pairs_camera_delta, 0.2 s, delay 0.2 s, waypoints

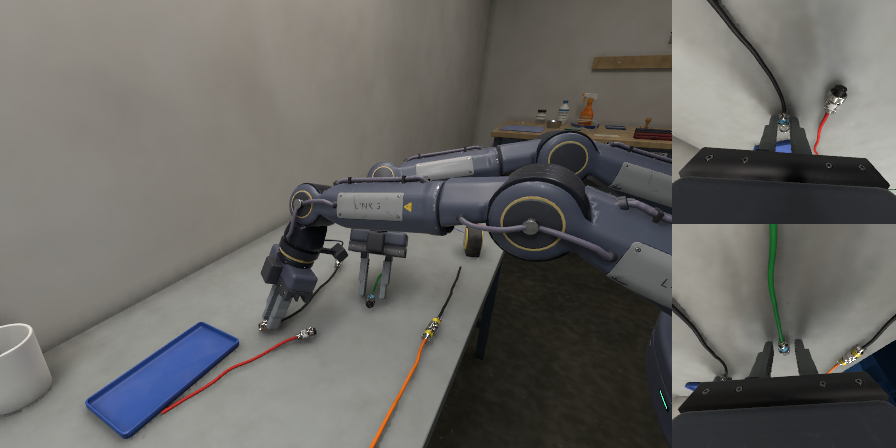R 73 133 706, -13 99 -9, 95 10 -29, 30. L -115 168 635, -38 89 27, 43 42 -80, 17. Camera 1275, -2 -92 -40

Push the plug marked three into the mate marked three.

R: position x=+0 y=+5 z=+3 rotation rx=+0.0 ry=+0.2 rz=+0.1 | L: position x=+11 y=+7 z=-7 rotation rx=-3.1 ry=+3.2 rz=-1.4 grip=+3
